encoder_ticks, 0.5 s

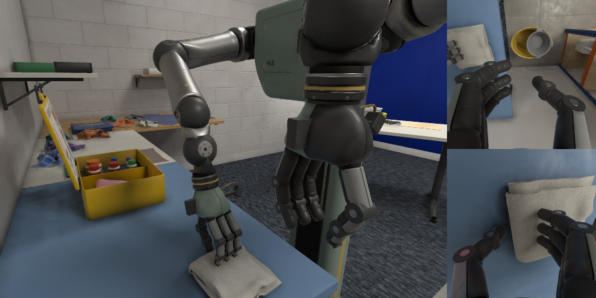R joints 81 -4 -117 80 -48 -1 76, 437 150 31, -4 26 -96, -15 95 26, 46, tips 0 -32 145, 23 31 147, 0 31 147, -23 31 147. L joints 121 71 -123 116 -83 7 38, 435 404 240, -1 1 -100, 9 100 1, 31, tips 0 25 145, 23 -23 147, 0 -23 147, -23 -23 146. Torso joints 774. Base. Camera 676 580 412, -49 -83 -28, -86 51 1
2971,1997,720,2960,1503,2037,2914,46,0,-32,145,23,31,147,0,31,147,-23,31,147,3426,2853,644,3370,1105,2127,2479,31,0,25,145,23,-23,147,0,-23,147,-23,-23,146,774,0,0,2048

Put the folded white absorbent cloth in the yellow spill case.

2962,1993,716,2949,1508,2035,2908,47,0,-34,145,23,31,147,0,31,147,-23,31,147,3426,2852,644,3369,1106,2127,2478,31,0,25,145,23,-23,147,0,-24,146,-23,-23,146,774,0,0,2048
